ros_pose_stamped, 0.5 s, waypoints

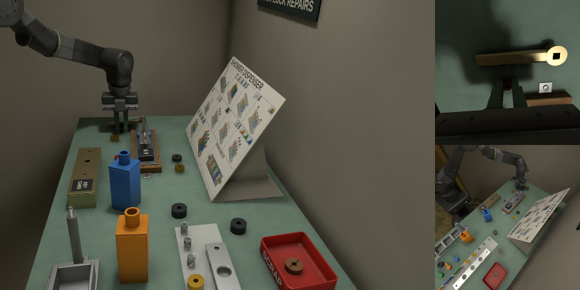R 527 463 15, 0 0 -100, 100 -1 0, 14. Camera 551 -613 498, 25 86 -45, 97 -24 8
pose: {position: {x: 0.5271, y: 0.4632, z: 0.0147}, orientation: {x: -0.712, y: -0.703, z: 0.002, w: 0.000}}
gripper: {position: 0.0142}

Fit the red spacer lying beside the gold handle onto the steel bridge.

pose: {position: {x: 0.5588, y: 0.4349, z: 0.0900}, orientation: {x: -0.712, y: -0.702, z: 0.002, w: 0.000}}
gripper: {position: 0.0002}
